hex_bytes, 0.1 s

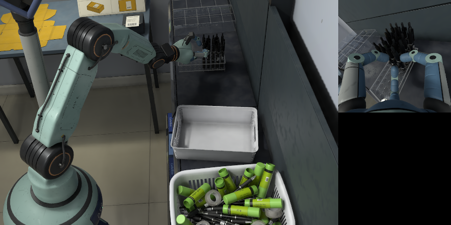R 59 905 1290, 73 36 59, 18 73 -66, 27, tips 0 -22 133, 19 11 133, -18 11 132. Base. Camera 1012, -6 69 72, 100 8 0

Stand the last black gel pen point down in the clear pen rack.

7FF7FA7887F87F6807CF5800800800800800800800800800800800800
